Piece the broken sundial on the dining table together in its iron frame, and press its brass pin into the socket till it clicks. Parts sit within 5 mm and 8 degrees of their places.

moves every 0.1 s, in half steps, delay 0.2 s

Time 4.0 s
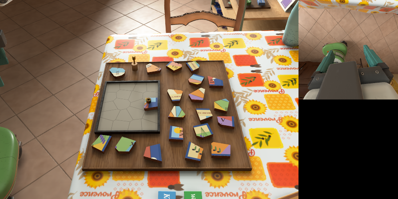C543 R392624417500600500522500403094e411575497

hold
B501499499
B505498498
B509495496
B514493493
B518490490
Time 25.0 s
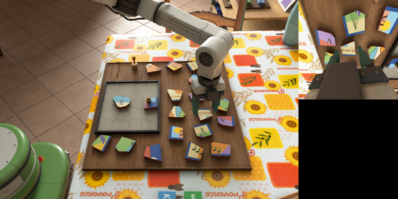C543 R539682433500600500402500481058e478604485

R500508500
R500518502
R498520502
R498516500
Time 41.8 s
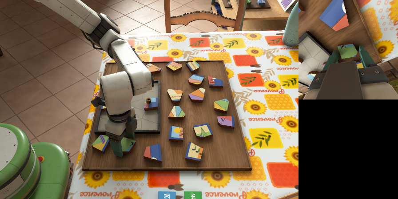C543 R473686401500600500458500409067e454630482

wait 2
R500500500500500500460
R500500500500500500460
R500500500500500500460
R500498500500500500460
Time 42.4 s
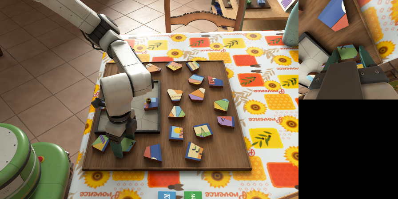C543 R472686401500600500458500409067e454630482

R500498500500500500460
R500498500500500500490
R500496500500500500490
R500480500500500500490
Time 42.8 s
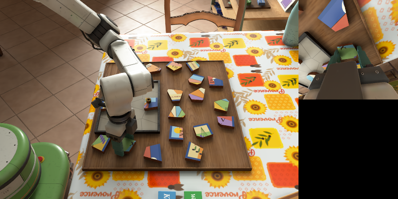C543 R472686401500600500458500409055e454630482

R499462504500502500500
R497456526500516500500
R495462554500534500500
R493474580500550500500
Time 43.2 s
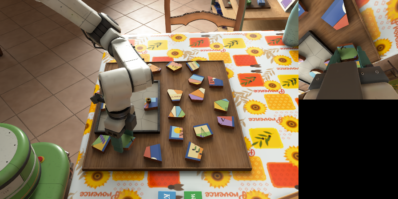C543 R472681402500600500456500410055e455630482

R490486596500560502500e501430598
R488494604502564502500
R490498604502566500500
R490498602500566500500
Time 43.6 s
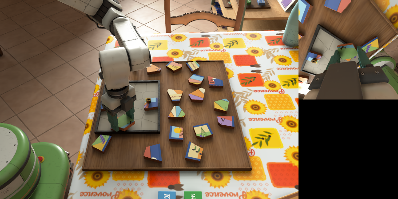C543 R471676419500600500426500433055e456619499

R490500604500566500500
R488500604500566500500
R489500600500564502500
R491502590500556502500
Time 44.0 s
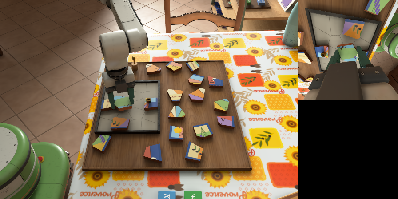C543 R469676439501600500405500470055e452600518

R494506576500548500500
R494508556502536500500
R496510538502526500500
R500514520
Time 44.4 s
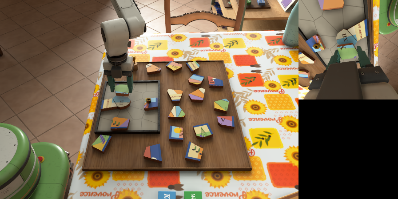C543 R467677458500600499401500512055e445583530

R501514506500504500500
hold
R500502500
hold
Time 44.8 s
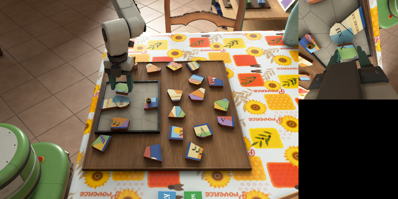C543 R467680463499600500403499523055e444580531

hold
R500502500
R500506500
R500512500
R500516500
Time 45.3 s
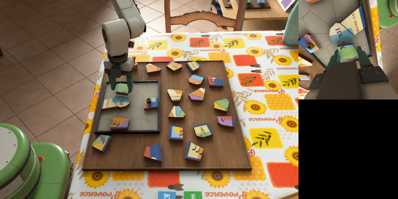C543 R467680463500600500403500523055e444580531

R500516498
R500514498
R500508500
R500502502500502498500
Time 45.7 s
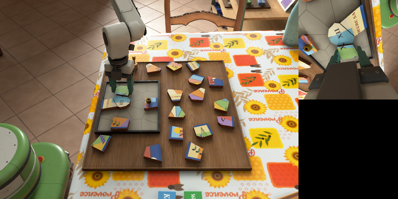C543 R467683464499600500403499523055e444583531

hold
R500500500500500500500
R500500500500500500515
R500500500500500500500
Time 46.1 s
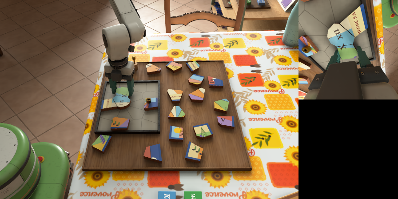C543 R467685463500600500403500524055e444583531

hold
hold
hold
hold
R498498500
